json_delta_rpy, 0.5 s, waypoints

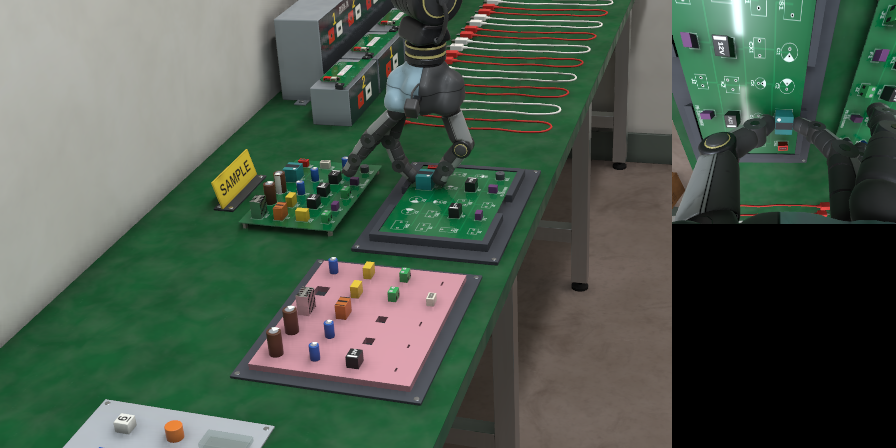R 644 -33 30, 5 1 -100, 98 21 5, 21, tips 0 -23 176, 30 111 167, 0 21 178, -30 113 166. Camera -110 1329 736, 50 -74 -45, -85 -52 -9

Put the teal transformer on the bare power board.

{"arm": {"position": {"x": 0.0, "y": -0.1, "z": 0.1}, "grip": 0.18, "thumb": {"thumb_x": 0.0, "thumb_y": -4.1, "thumb_z": 0.1}, "index": {"index_x": 0.0, "index_y": 8.7, "index_z": -6.1}, "middle": {"middle_x": 0.0, "middle_y": 3.3, "middle_z": 0.2}, "ring": {"ring_x": 0.0, "ring_y": 7.4, "ring_z": -6.1}}}
